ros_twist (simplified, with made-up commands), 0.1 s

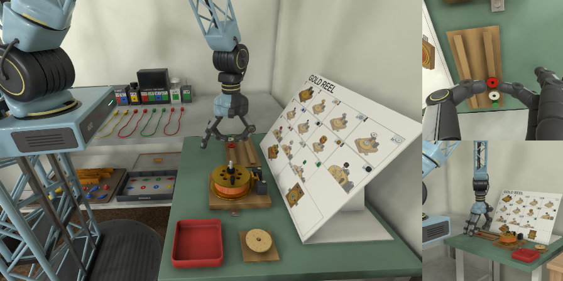R 587 38 44, 1 0 -100, -97 25 -1, 20, tips 0 -24 158, 30 96 176, 0 20 160, -30 96 176. Camera 444 -643 420, 9 88 -47, 99 -12 -4

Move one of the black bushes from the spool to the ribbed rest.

twist: {linear: {x: -0.051, y: -0.214, z: 0.081}, angular: {x: -0.05, y: -0.01, z: -0.60}}
gripper: {position: 0.020}
thumb: {thumb_x: 0.000, thumb_y: 0.000, thumb_z: 0.000}
index: {index_x: 0.000, index_y: 0.068, index_z: -0.054}
middle: {middle_x: 0.000, middle_y: 0.000, middle_z: 0.000}
ring: {ring_x: 0.000, ring_y: 0.028, ring_z: -0.024}
